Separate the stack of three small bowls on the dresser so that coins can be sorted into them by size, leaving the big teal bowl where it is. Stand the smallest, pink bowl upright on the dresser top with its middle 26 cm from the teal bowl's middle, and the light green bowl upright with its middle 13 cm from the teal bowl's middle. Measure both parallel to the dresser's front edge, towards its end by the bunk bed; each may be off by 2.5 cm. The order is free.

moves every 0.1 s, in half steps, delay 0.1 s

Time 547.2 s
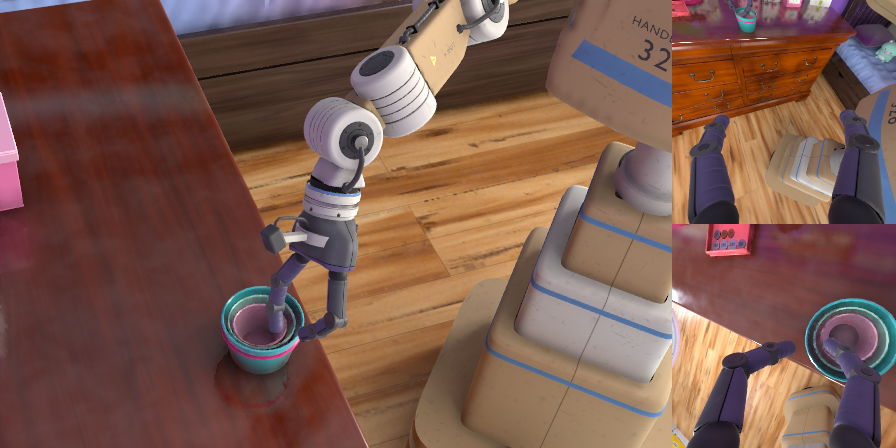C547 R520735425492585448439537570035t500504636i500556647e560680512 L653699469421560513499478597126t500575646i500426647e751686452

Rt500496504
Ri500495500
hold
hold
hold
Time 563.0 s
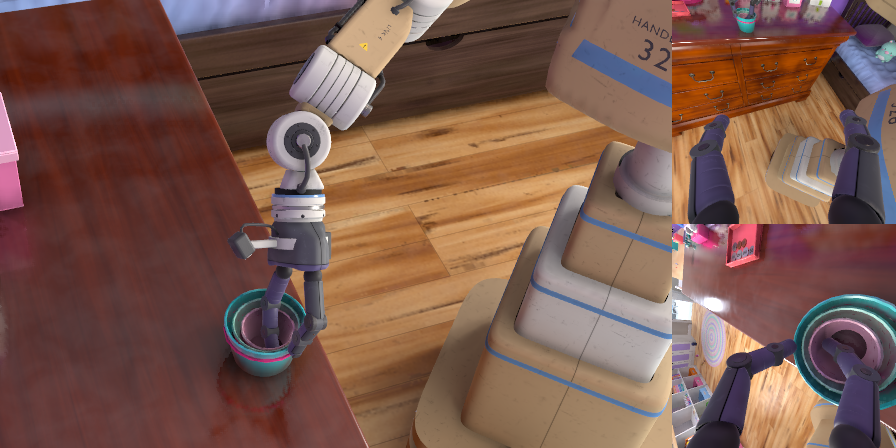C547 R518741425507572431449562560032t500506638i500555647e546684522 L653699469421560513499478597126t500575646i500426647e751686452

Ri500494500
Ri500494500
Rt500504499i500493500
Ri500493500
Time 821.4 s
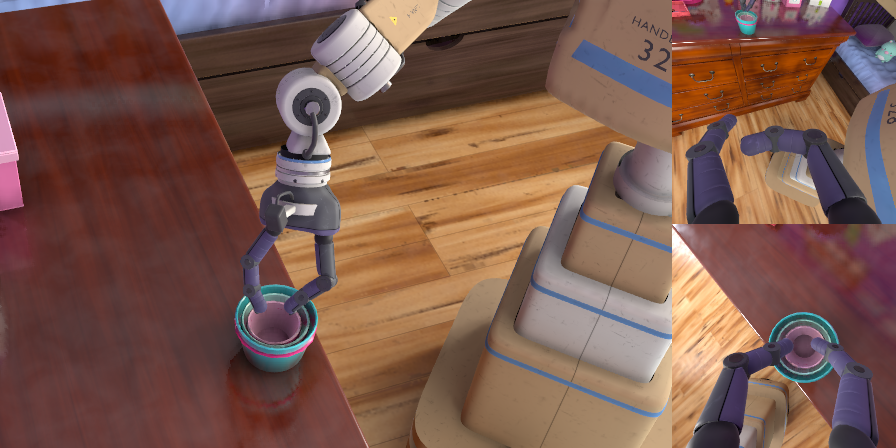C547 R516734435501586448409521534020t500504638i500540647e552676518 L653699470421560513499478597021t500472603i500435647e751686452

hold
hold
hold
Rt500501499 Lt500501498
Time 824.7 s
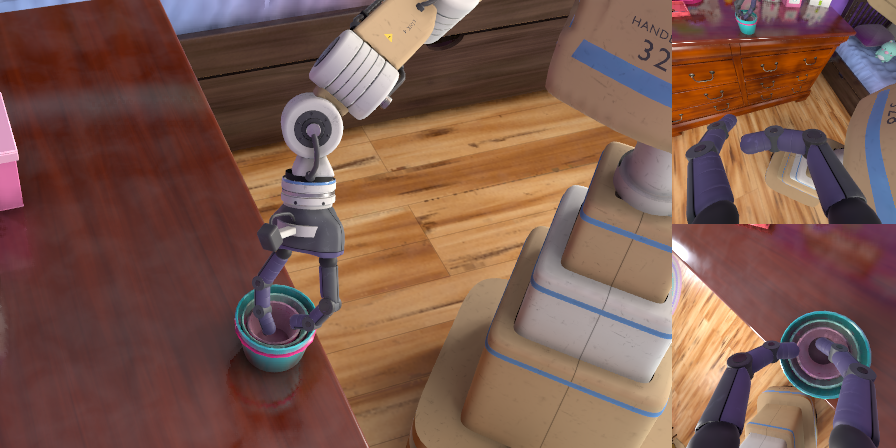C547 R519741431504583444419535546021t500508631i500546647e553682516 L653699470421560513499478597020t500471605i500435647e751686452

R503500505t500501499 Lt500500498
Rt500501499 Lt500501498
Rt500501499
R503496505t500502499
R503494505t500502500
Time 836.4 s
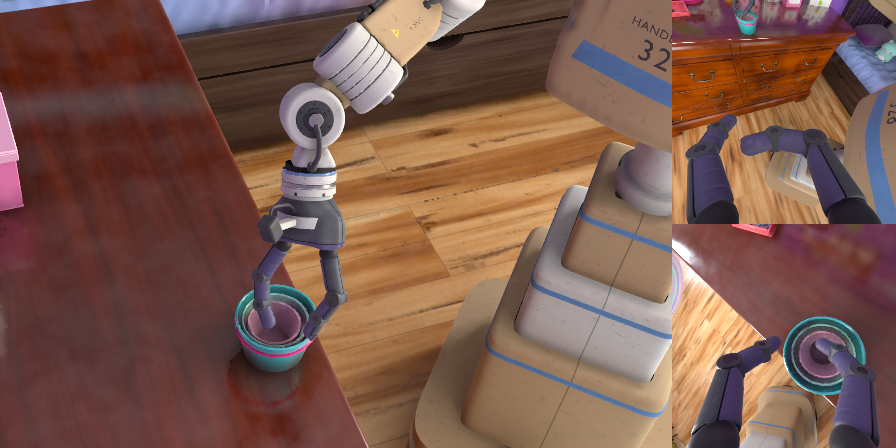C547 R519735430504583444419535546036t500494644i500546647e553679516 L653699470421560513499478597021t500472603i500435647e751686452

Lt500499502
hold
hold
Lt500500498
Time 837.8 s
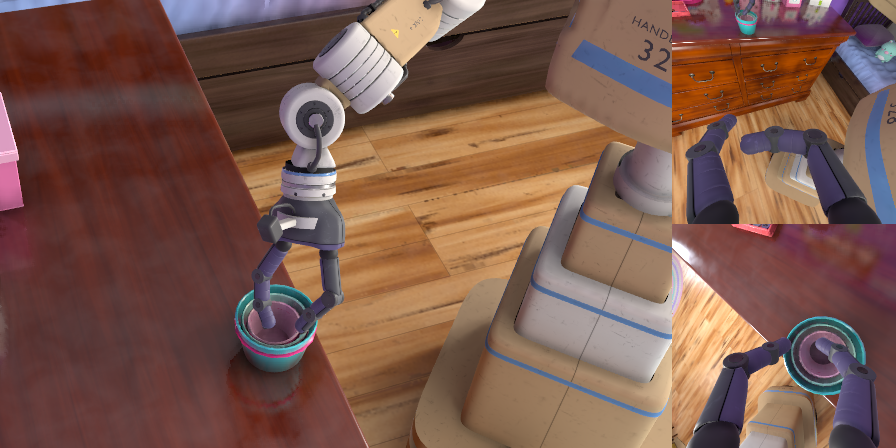C547 R519735430504583444419535546030t500500641i500546647e553679516 L653699470421560513499478597020t500471605i500435647e751686452

Lt500501499
Lt500501498
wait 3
Lt500500501
hold
Lt500499502
hold
hold
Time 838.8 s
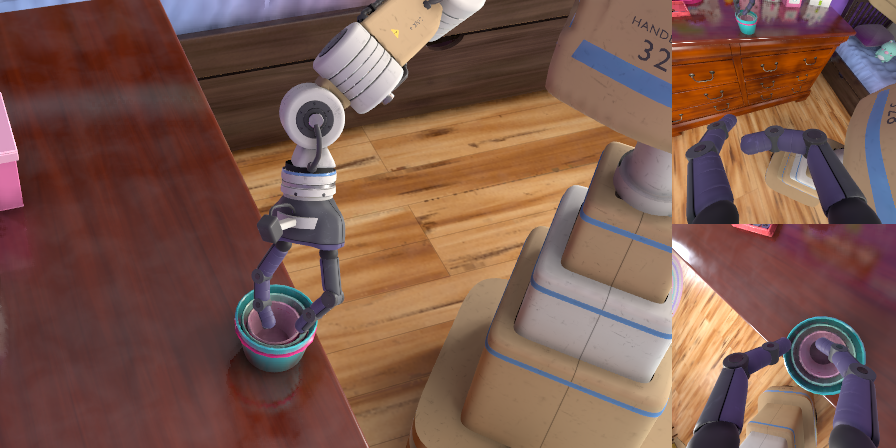C547 R519735430504583444419535546030t500500641i500546647e553679516 L653699470421560513499478597020t500471605i500435647e751686452

Lt500500498
Lt500501498
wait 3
Lt500500501
Lt500499502
hold
hold
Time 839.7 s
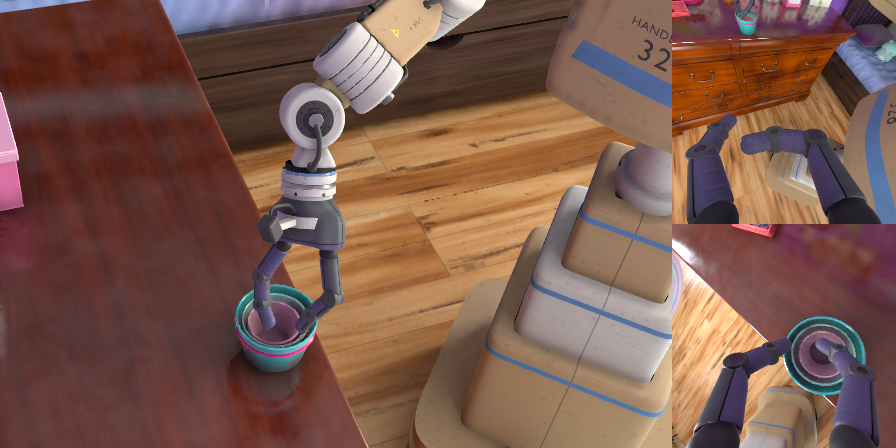C547 R519735430504583444419535546030t500500641i500546647e553679516 L653699470421560513499478597020t500471605i500435647e751686452

hold
Lt500501498
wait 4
Rt500507495 Lt500500501
hold
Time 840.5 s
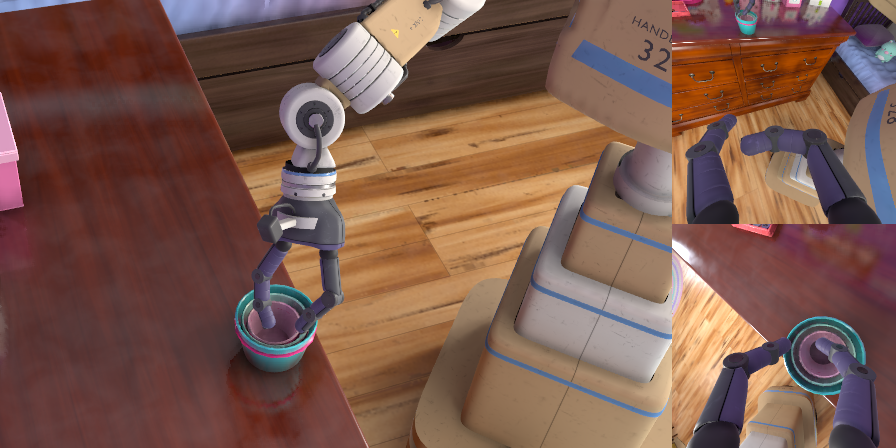C547 R519735430504583444419535546028t500502640i500546647e553679516 L653699470421560513499478597020t500472603i500435647e751686452

Lt500499502
hold
hold
Lt500500498
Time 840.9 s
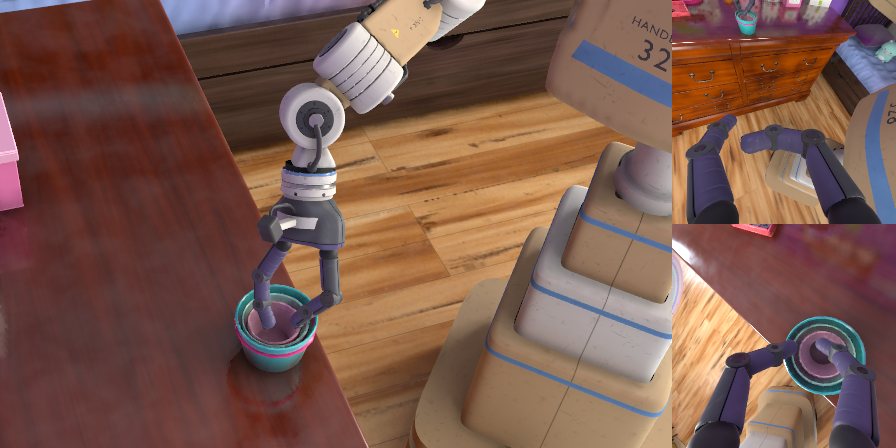C547 R519735430504583444419535546022t500507637i500546647e553679516 L653699470421560513499478597020t500471605i500435647e751686452

Lt500501497
Rt500502497 Lt500501498
Rt500503496
Rt500502496
Rt500501497 Lt500500501
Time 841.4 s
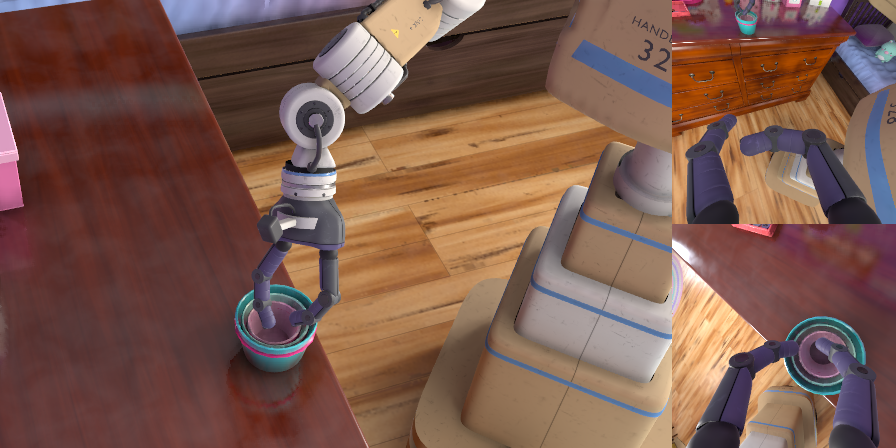C547 R519735430504583444419535546020t500509633i500546647e553679516 L653699470421560513499478597020t500472603i500435647e751686452

hold
Lt500499502
hold
Rt500501497
hold
Rt500501497 Lt500501498
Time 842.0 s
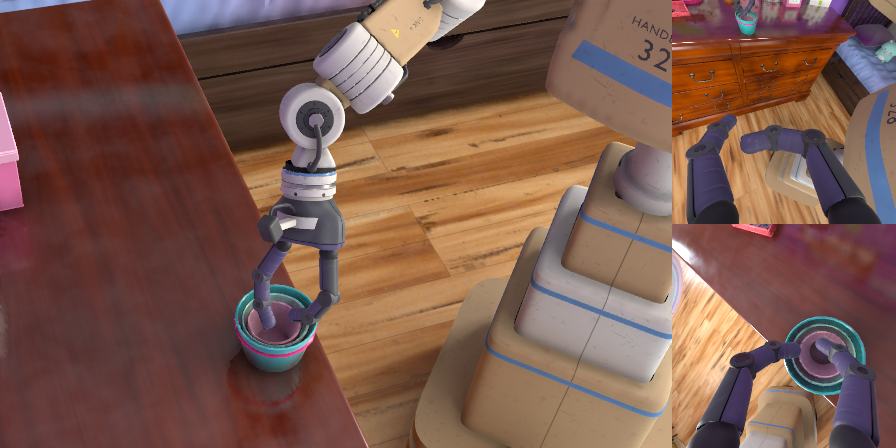C547 R519735430504583444419535546019t500511629i500546647e553679516 L653699470421560513499478597020t500471605i500435647e751686452

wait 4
Lt500500501
Rt500500501
Lt500499502
hold
Rt500500501
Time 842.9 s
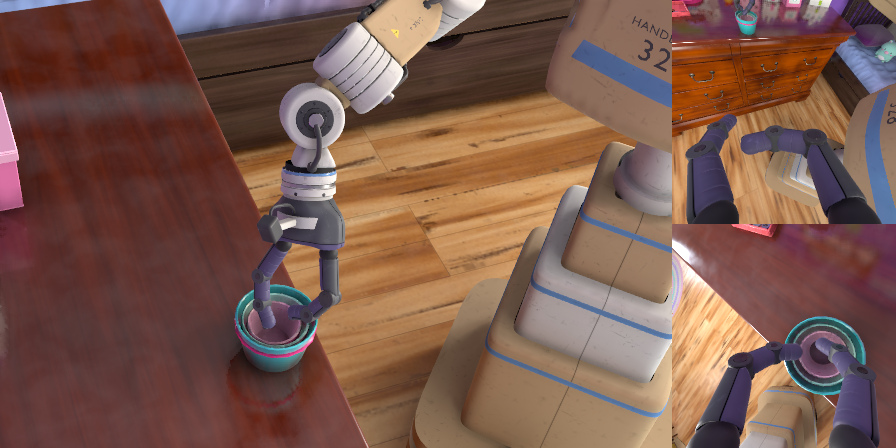C547 R519735430504583444419535546018t500511628i500546647e553679516 L653699470421560513499478597020t500471605i500435647e751686452

Rt500499502 Lt500500498
hold
Rt500499502 Lt500501498
Rt500500501
Rt500501498 Lt500500501
Rt500501497
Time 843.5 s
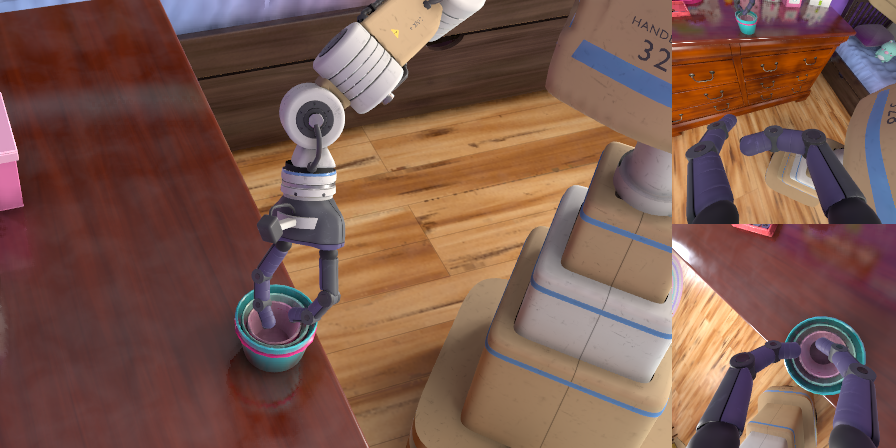C547 R519735430504583444419535546019t500511628i500546647e553679516 L653699470421560513499478597020t500471604i500435647e751686452

hold
Rt500500498 Lt500500502
Rt500500499
Lt500500501
Lt500500498
hold
Rt500500501
hold
Rt500500501
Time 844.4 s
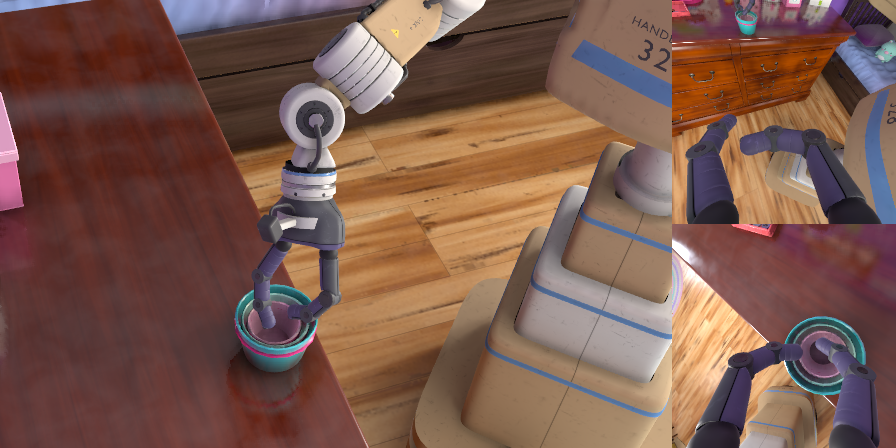C547 R519735430504583444419535546018t500511628i500546647e553679516 L653699470421560513499478597020t500471603i500435647e751686452

Rt500499501 Lt500500501
Rt500494506 Lt500500502
Rt500488510
Rt500489509
Rt500492506
Rt500496504 Lt500500498
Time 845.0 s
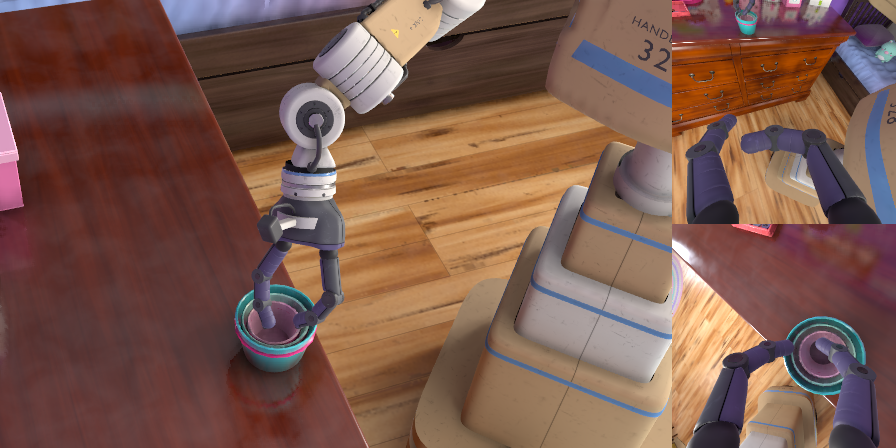C547 R519735430504583444419535546030t500500638i500546647e553679516 L653699470421560513499478597020t500471605i500435647e751686452

hold
Rt500498503
Rt500495504
Rt500495504 Lt500500501
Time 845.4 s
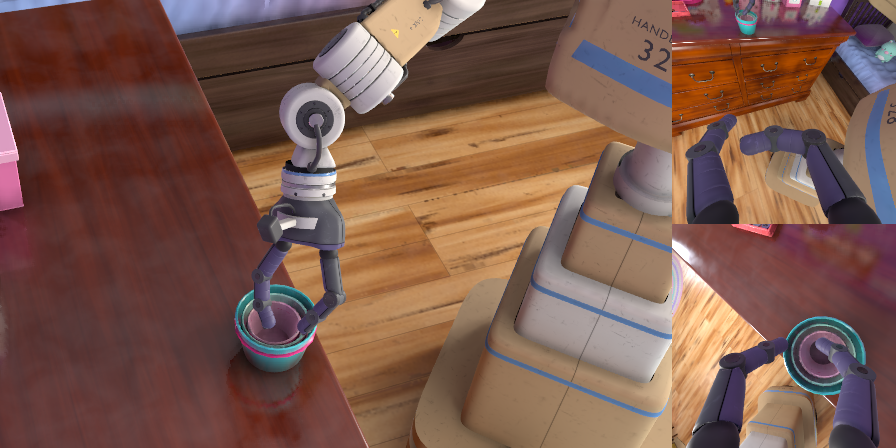C547 R519735430504583444419535546038t500492646i500546647e553679516 L653699470421560513499478597020t500471604i500435647e751686452

hold
Lt500500502
Lt500500501
hold
Rt500510494 Lt500500498
Rt500512493
hold
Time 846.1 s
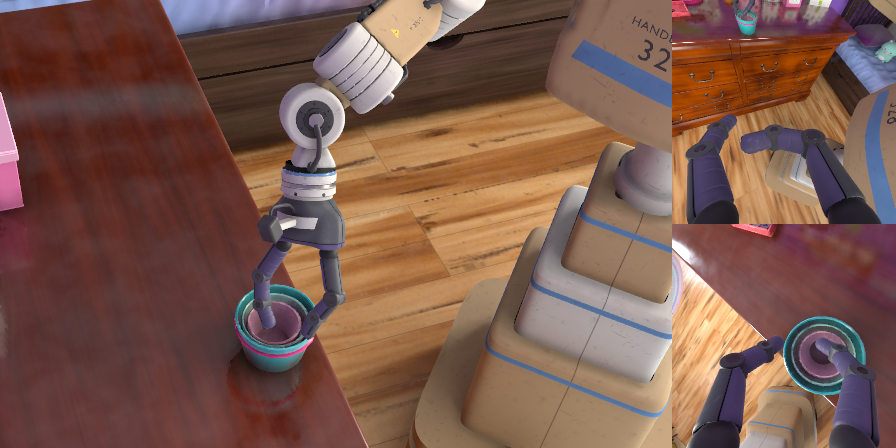C547 R519735430504583444419535546032t500497643i500546647e553679516 L653699470421560513499478597020t500471604i500435647e751686452

hold
Lt500500501
hold
Lt500500502
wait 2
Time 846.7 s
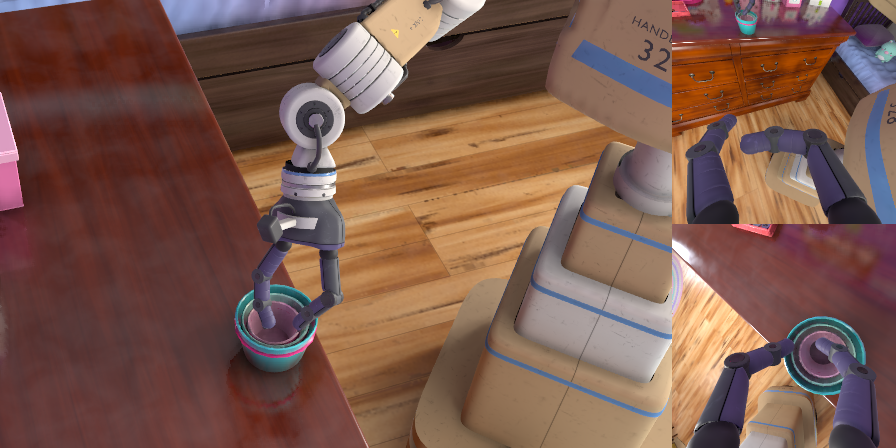C547 R519735430504583444419535546026t500503639i500546647e553679516 L653699470421560513499478597020t500471605i500435647e751686452

hold
Lt500500498
Lt500500497
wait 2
Lt500500501
hold
Lt500500502
Lt500500502
hold
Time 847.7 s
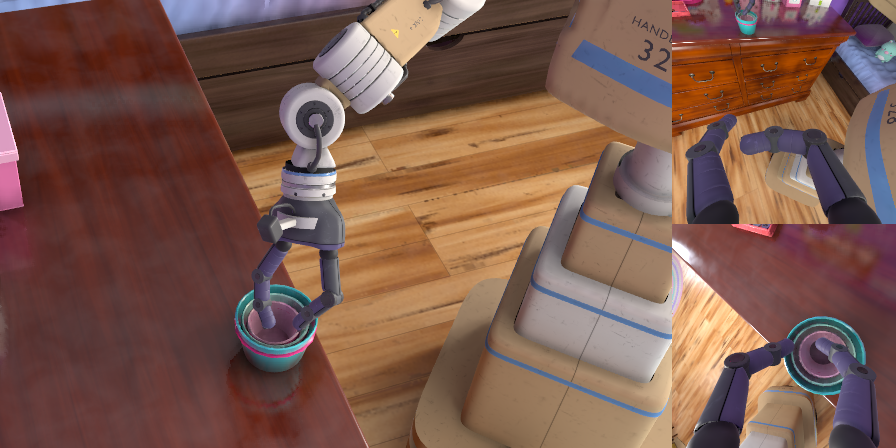C547 R519735430504583444419535546026t500503639i500546647e553679516 L653699470421560513499478597020t500471605i500435647e751686452

hold
hold
Lt500500498
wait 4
Lt500500501
Lt500500502
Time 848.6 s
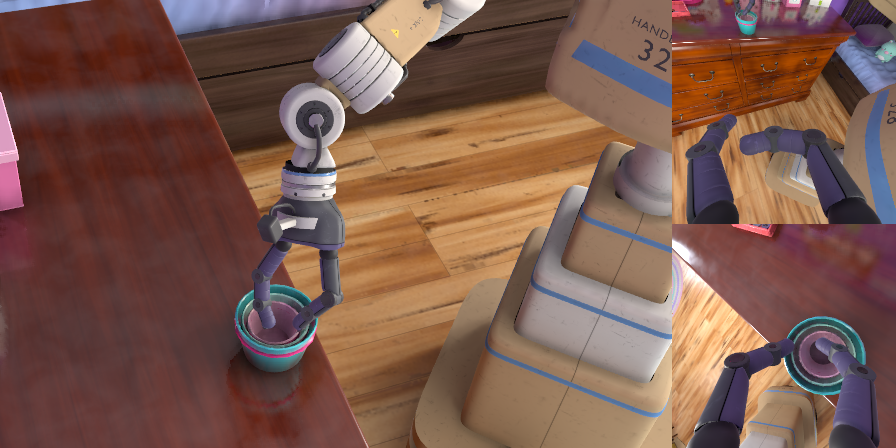C547 R519735430504583444419535546026t500503639i500546647e553679516 L653699470421560513499478597020t500471605i500435647e751686452

hold
Ri500492500
Ri500478500
Lt500500499
Lt500500498
hold
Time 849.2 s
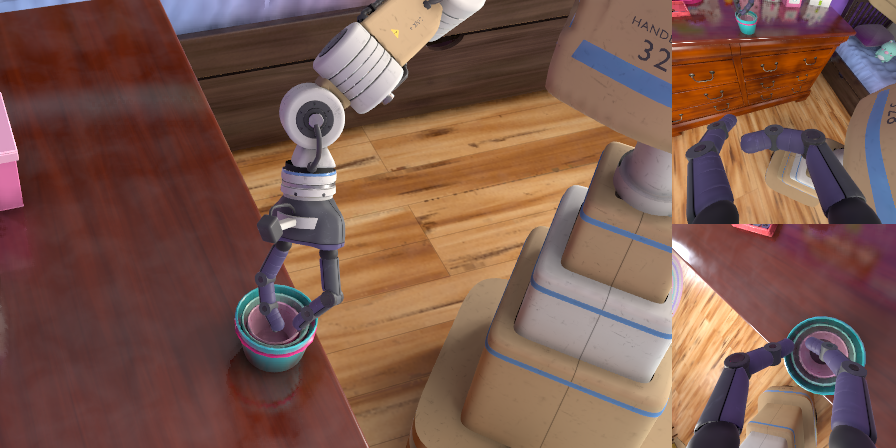C547 R519735430504583444419535546008t500504639i500528647e553679516 L653699470421560513499478597020t500471605i500435647e751686452

hold
Lt500500501
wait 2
Lt500500501
hold
Lt500500499
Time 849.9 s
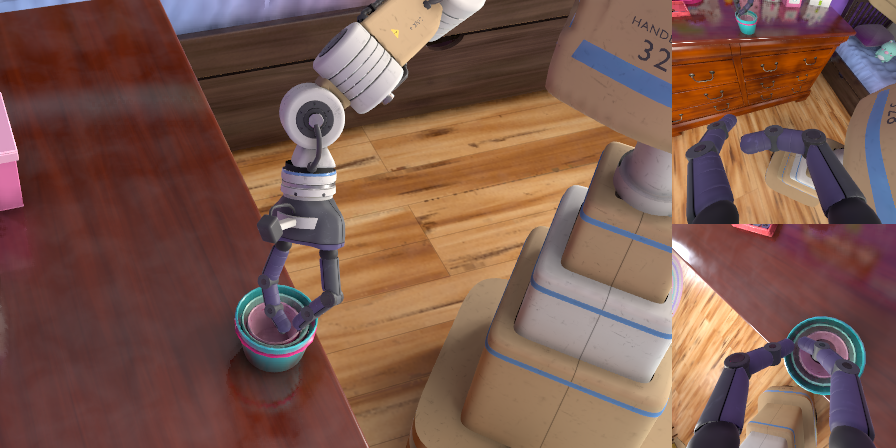C547 R519735430504583444419535546004t500504639i500524647e553679516 L653699470421560513499478597020t500471604i500435647e751686452

hold
hold
hold
Lt500500501
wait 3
R504502511504496507500e508506490
R503506517506492515500 Lt500500499
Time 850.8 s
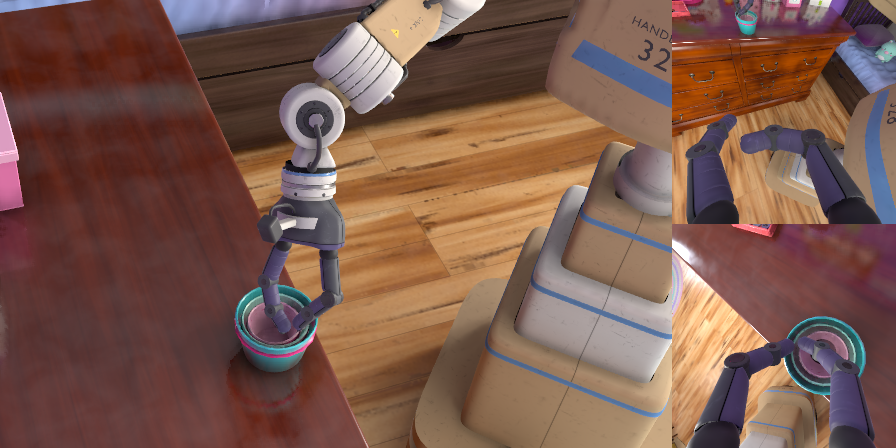C547 R519736431503583445417533546004t500504639i500524647e554679516 L653699470421560513499478597020t500471605i500435647e751686452

R504506519506492518500e489490509 Lt500501498
R503508517506492515500e483486515
R501518513505496509500e493502504
R500526507
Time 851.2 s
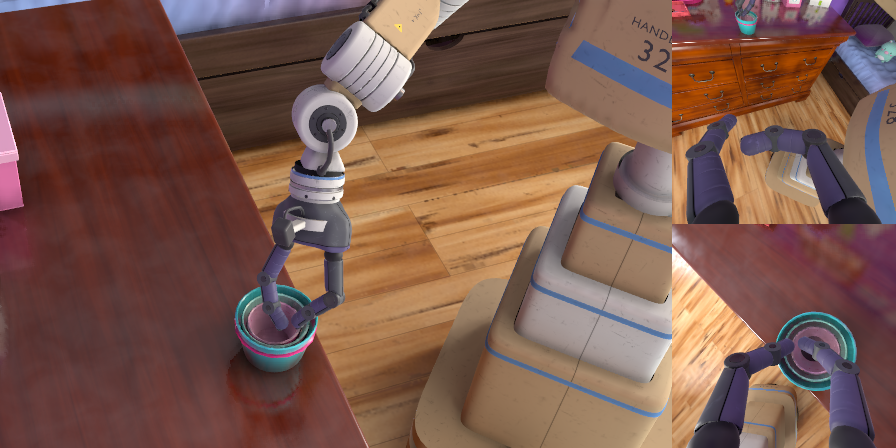C547 R518739433496586448412522542004t500504639i500524647e551677518 L653699470421560513499478597021t500472603i500435647e751686452

R501518502 Lt500499501
Lt500499502
hold
R504498507t500499501
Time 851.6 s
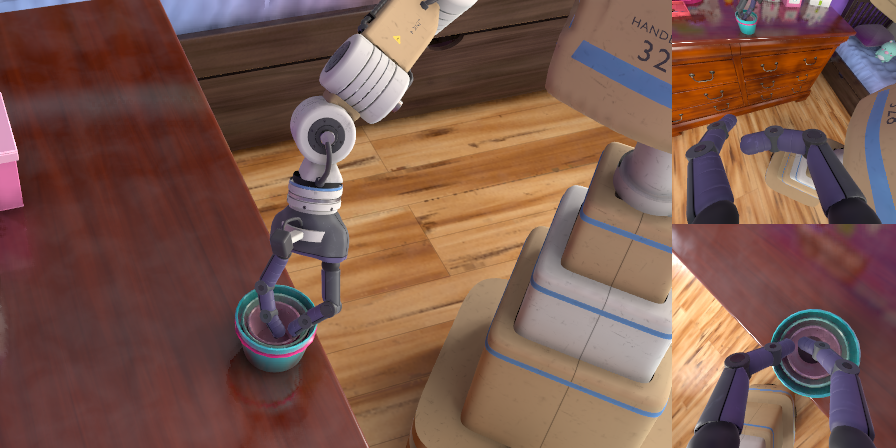C547 R518741433496586449412522543004t500504639i500524647e552679518 L653699470421560513499478597020t500471605i500435647e751686452

Rt500498502 Lt500501498
Rt500497503
Rt500496504
R503502505t500496504
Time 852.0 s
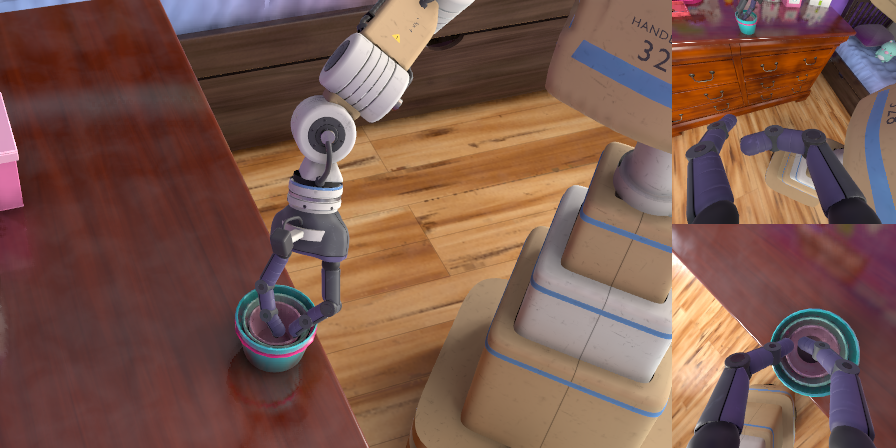C547 R518741433496586449412522543006t500502641i500524647e551679518 L653699470421560513499478597021t500472603i500435647e751686452

R505504504t500496503
R505506504t500498501 Lt500499501
R503508505t500498500 Lt500499502
R503508505
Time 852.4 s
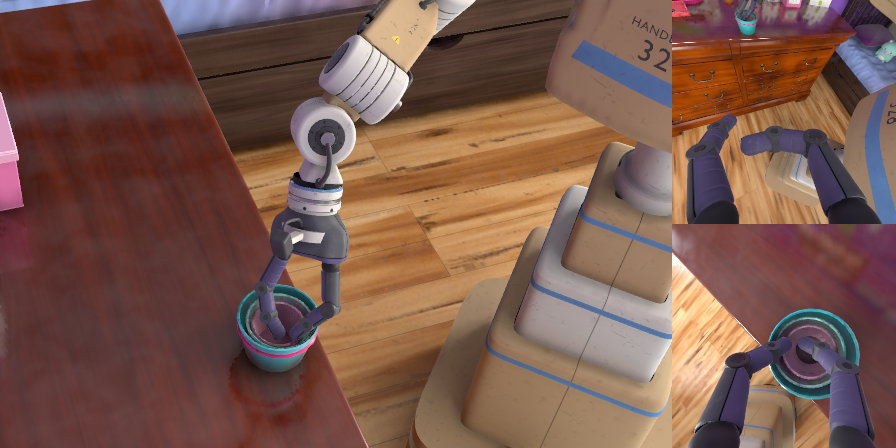C547 R518742433496585448412522543007t500501642i500524647e551679518 L653699470421560513499478597020t500471604i500435647e751686452

Rt500498500
Lt500500501
Lt500500498
Lt500501498
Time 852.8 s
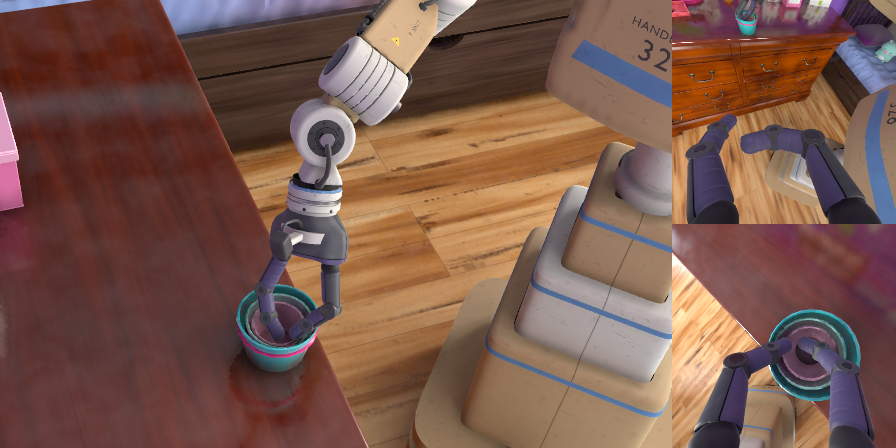C547 R518742433496585448412522542007t500501641i500524647e551680518 L653699470421560513499478597020t500471605i500435647e751686452

hold
R504504507
hold
Lt500499501
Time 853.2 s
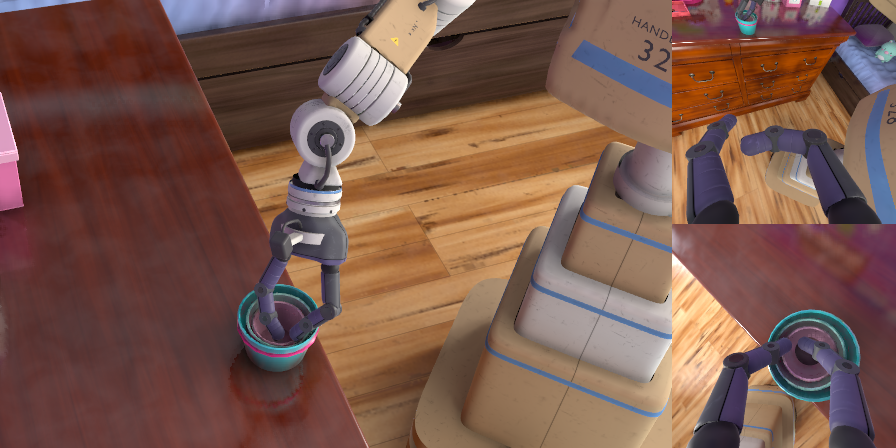C547 R518743433496586448412522542007t500501641i500524647e551680518 L653699470421560513499478597021t500472603i500435647e751686452

Ri500485500 Lt500499502
Ri500480496
Ri500480495
Ri500481492 Lt500500498
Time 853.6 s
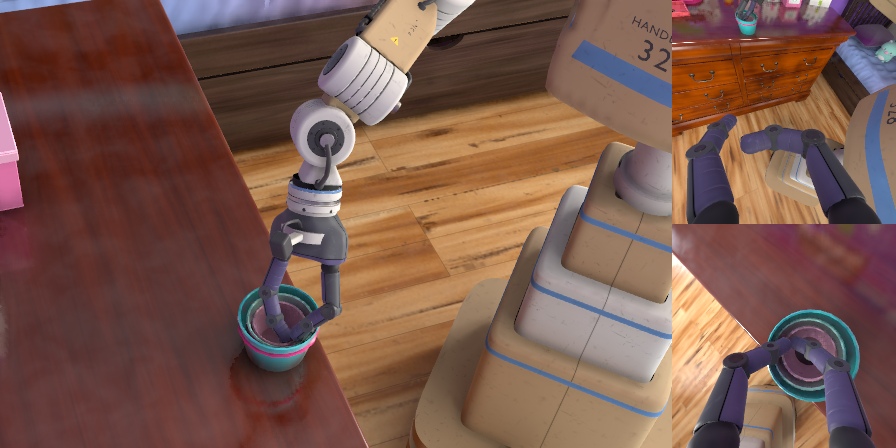C547 R518743433496586448412522543000t500499641i500512646e551680518 L653699470421560513499478597020t500471605i500435647e751686452

Ri500477488 Lt500501498
Ri500477488
Ri500485493
Ri500490495
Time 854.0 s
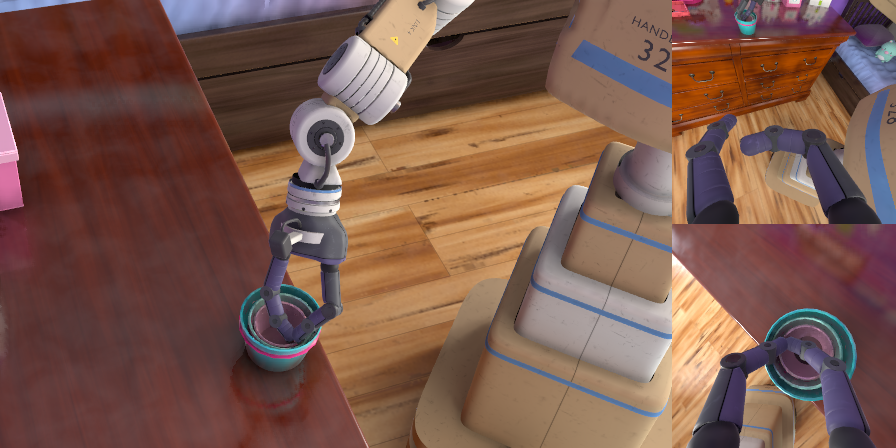C547 R518742433496586448412522543000t500497642i500508645e551680518 L653699470421560513499478597021t500472603i500435647e751686452

Ri500492496 Lt500499501
Ri500492496
Ri500492496 Lt500499502
hold
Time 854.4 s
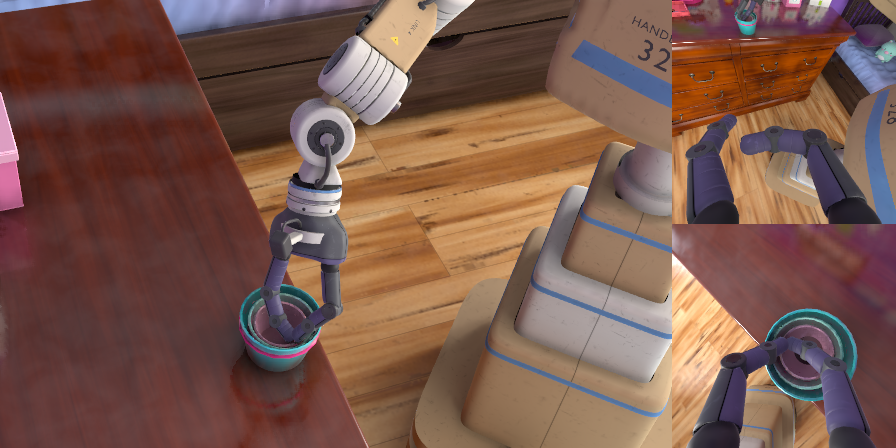C547 R518742433496586448412522543000t500498642i500509645e551680518 L653699470421560513499478597020t500471604i500435647e751686452

Lt500500501
Lt500501498
R503500505
R501498506
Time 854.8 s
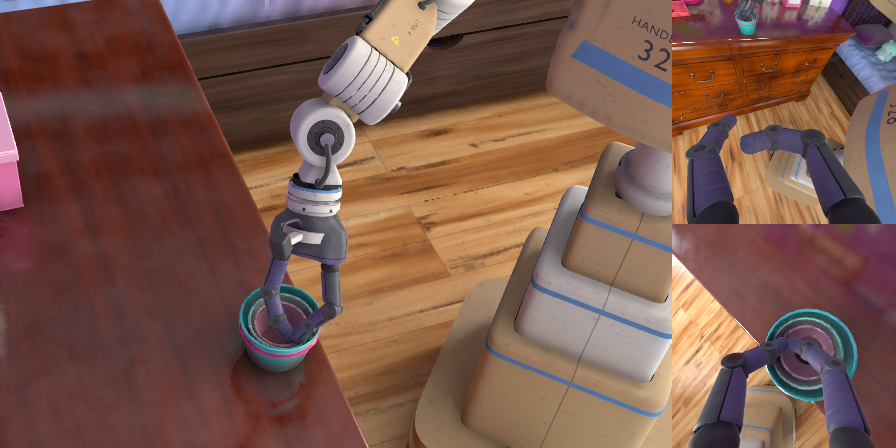C547 R517742433496586448412522543000t500498642i500509645e551680518 L653699470421560513499478597020t500472603i500435647e751686452

R501496506
R502494508
R501492509 Lt500500501
R500490507
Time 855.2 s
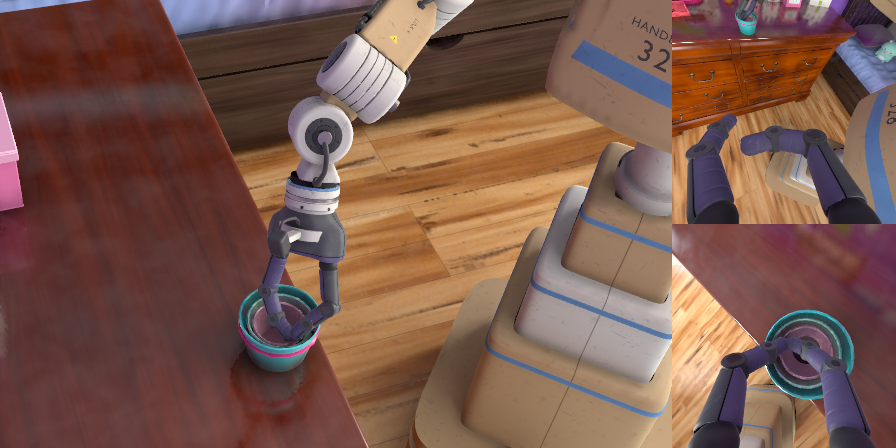C547 R517742433496586449412522543000t500497642i500509645e551679518 L653699470421560513499478597020t500472603i500435647e751686452

R501490506 Lt500499502
R503492505
hold
Lt500500498
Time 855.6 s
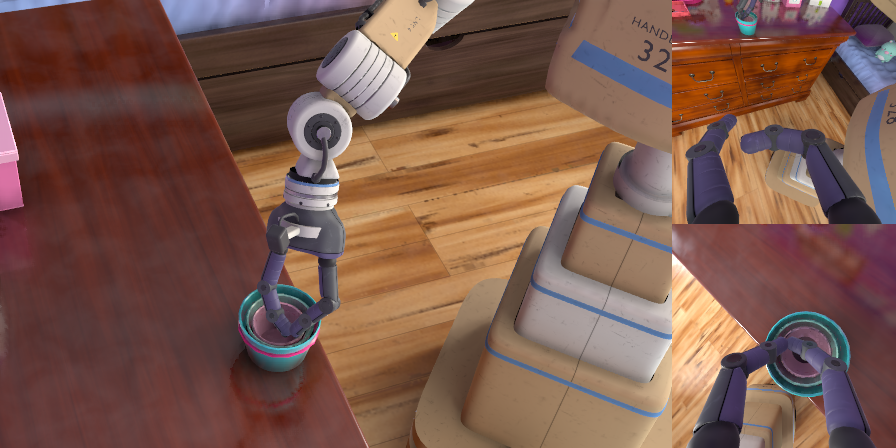C547 R517741433496586449412522543000t500497643i500509645e551679518 L653699470421560513499478597020t500471604i500435647e751686452

hold
Lt500501498
R501482509
R497450511
R497440511 Lt500500501
R501464509
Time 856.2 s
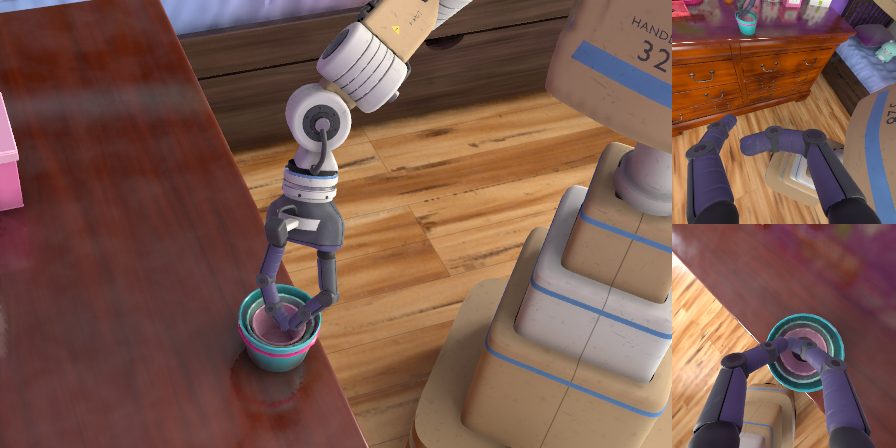C547 R516734434496586448412522542000t500497643i500509645e553675518 L653699470421560513499478597020t500472603i500435647e751686452

Lt500499502
hold
hold
hold
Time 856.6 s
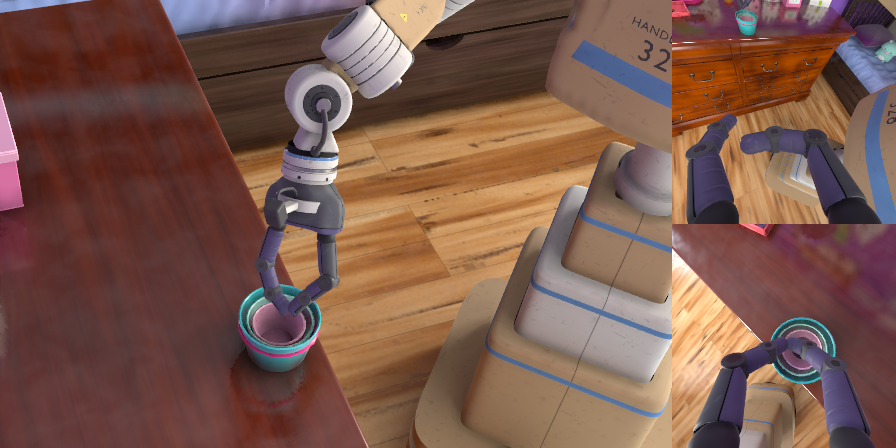C547 R516732434496586449412522543000t500497643i500509645e553675517 L653699469421560513499478597020t500471605i500435647e751686452

Lt500501498
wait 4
Lt500500501
Rt500509500i500493503
Rt500527497i500500510 Lt500499502
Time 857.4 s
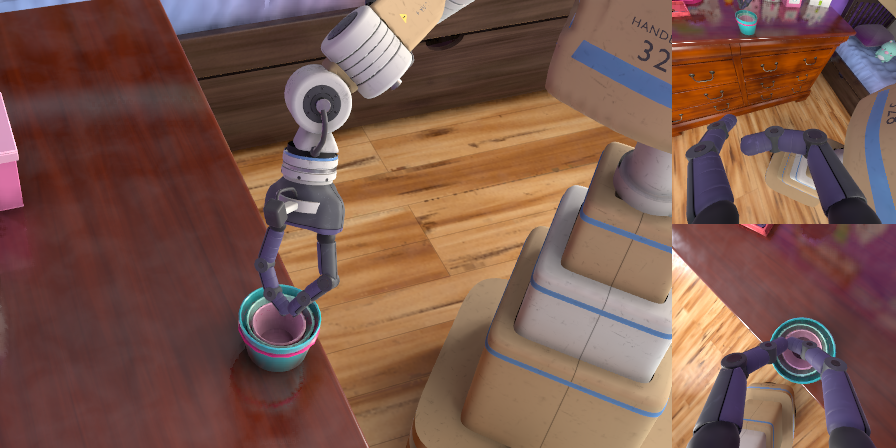C547 R516732434496586449412522543000t500498643i500510647e553675517 L653699470421560513499478597020t500472604i500435647e751686452

Rt500541488
Rt500536485i500496503
Rt500525485i500488499 Lt500500498
Rt500520485i500485499 Lt500501498
